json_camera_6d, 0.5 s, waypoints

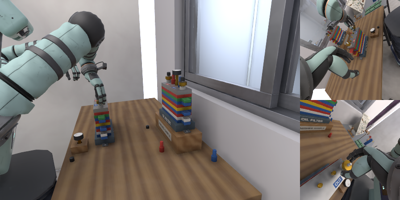R -201 2 725, 5 96 29, 50 23 -83, 37, tips 12 14 104, 21 64 105, 6 65 105. L -404 -114 939, 5 96 28, -88 -9 46, 34, tips 13 -16 104, 20 -62 105, 5 -63 105. Base. Camera 1180, -5 -96 -28
{"right": {"position": [-0.201, 0.002, 0.725], "rotation": [0.865, -0.185, 0.467, 0.500, 0.229, -0.835], "gripper": 0.037, "thumb": [0.012, 0.014, 0.104], "index": [0.021, 0.064, 0.105], "middle": [0.006, 0.065, 0.105]}, "left": {"position": [-0.404, -0.114, 0.939], "rotation": [-0.465, 0.269, -0.843, -0.884, -0.092, 0.458], "gripper": 0.034, "thumb": [0.013, -0.016, 0.104], "index": [0.020, -0.062, 0.105], "middle": [0.005, -0.063, 0.105]}, "base": [0.000, 0.000, 0.000]}

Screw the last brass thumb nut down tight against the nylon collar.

{"right": {"position": [-0.201, 0.003, 0.724], "rotation": [0.155, -0.293, 0.943, 0.987, 0.002, -0.162], "gripper": 0.027, "thumb": [0.012, 0.020, 0.104], "index": [0.020, 0.060, 0.106], "middle": [0.005, 0.060, 0.105]}, "left": {"position": [-0.404, -0.114, 0.938], "rotation": [-0.465, 0.270, -0.843, -0.884, -0.093, 0.458], "gripper": 0.034, "thumb": [0.013, -0.016, 0.104], "index": [0.020, -0.063, 0.105], "middle": [0.005, -0.063, 0.105]}, "base": [0.000, 0.000, 0.000]}
